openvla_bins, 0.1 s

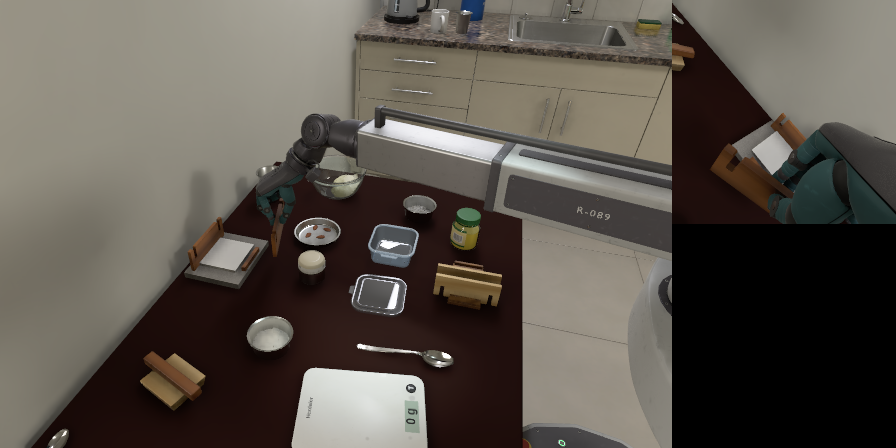R -130 -12 1082, 4 82 57, -100 1 6, 4, tips 14 38 122, 23 57 122, 6 57 122, -8 29 64, -17 31 57. Base. Camera 768, 0 -81 -58

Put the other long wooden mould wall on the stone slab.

112 128 130 129 138 135 0 128 128 128 128 128 128 128 128 128 128 128 128 128 128 128 128 128 128
